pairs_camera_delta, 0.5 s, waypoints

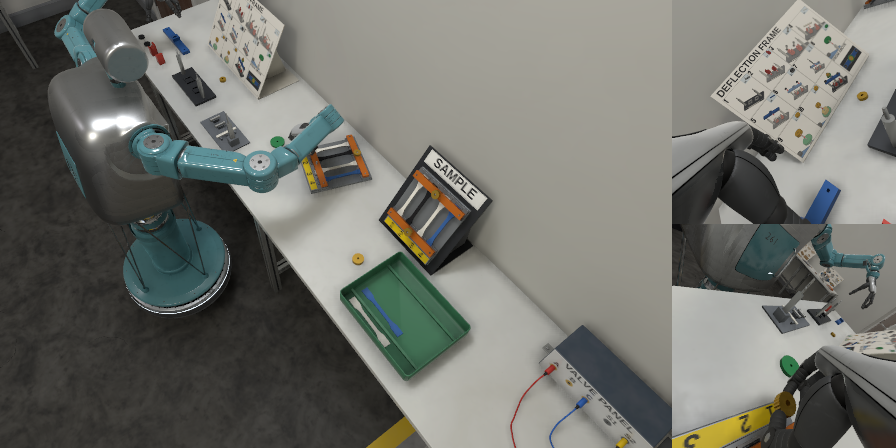R -113 -253 1645, 0 55 83, -81 -49 32, 11, tips 18 29 106, 18 64 108, 6 45 62. L -675 -812 1880, 0 55 83, -96 24 -16, 96, tips 15 12 123, 21 -106 124, 4 -106 125. Base. Camera 1281, 0 -56 -83

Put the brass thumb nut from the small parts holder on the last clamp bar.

R: position x=+45 y=+31 z=-22 rotation rx=-0.4 ry=-7.1 rz=-11.6 grip=-11 thumb thumb_x=+0 thumb_y=+2 thumb_z=-2 index index_x=+1 index_y=-6 index_z=-3 middle middle_x=+0 middle_y=+0 middle_z=+0 | L: position x=+0 y=+0 z=+0 | base forward=+0 left=+0 turn_left=+0.0
